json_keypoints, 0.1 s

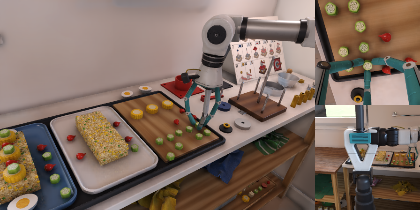R 468 -380 28, 0 1 -100, 70 -72 -1, 20, tips 0 -16 200, 14 8 199, -15 8 199. Camera 112 162 458, 61 -60 -51, -66 -75 9
{"arm": {"points": [468.6, -380.2, 147.6, 454.4, -365.2, 27.7, 482.1, -393.9, 27.5], "thumb": [0.0, -15.6, 199.6], "index": [14.4, 8.4, 199.2], "middle": [-14.7, 8.1, 199.2]}}

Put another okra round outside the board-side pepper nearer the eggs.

{"arm": {"points": [468.6, -380.4, 147.2, 460.4, -371.5, 27.3, 476.2, -387.9, 27.1], "thumb": [0.0, -12.1, 198.7], "index": [11.1, 6.2, 198.3], "middle": [-11.4, 6.0, 198.3]}}
